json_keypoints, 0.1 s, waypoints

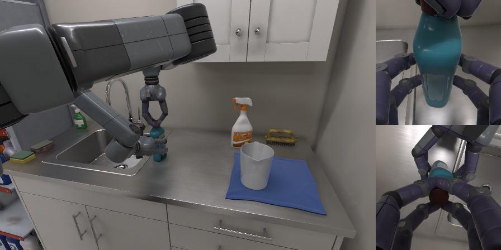R 687 -170 196, 0 0 -100, -24 97 0, 0, tips 23 -10 176, 22 4 175, -22 11 176, -22 -6 174. L 683 -170 90, 92 -13 -38, -15 -99 0, 47, tips 22 33 175, 22 -33 175, -22 -35 175, -22 33 175. Camera -102 -555 548, 88 26 -40, 27 -96 -4
{"right": {"points": [687.9, -170.1, 315.6, 689.8, -179.9, 195.6, 685.0, -160.5, 195.6], "thumb": [22.6, -10.0, 175.9], "index": [22.1, 4.1, 175.0], "middle": [-22.1, 11.1, 175.8], "ring": [-22.1, -5.7, 174.4]}, "left": {"points": [573.2, -153.8, 134.8, 678.3, -202.8, 89.6, 688.0, -137.0, 89.7], "thumb": [22.1, 32.8, 175.4], "index": [22.1, -32.9, 175.5], "middle": [-22.1, -34.8, 175.4], "ring": [-22.1, 32.9, 175.1]}}

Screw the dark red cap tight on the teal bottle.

{"right": {"points": [687.6, -170.4, 316.6, 694.3, -198.4, 196.6, 680.5, -142.6, 196.6], "thumb": [22.6, -25.5, 175.8], "index": [22.1, 31.3, 175.9], "middle": [-22.1, 28.3, 175.7], "ring": [-22.1, -29.9, 176.1]}, "left": {"points": [572.8, -155.7, 136.1, 679.3, -196.1, 90.0, 686.0, -144.6, 89.9], "thumb": [22.1, 8.1, 167.4], "index": [22.1, 2.3, 162.3], "middle": [-22.1, 1.5, 162.3], "ring": [-22.1, -0.9, 162.8]}}
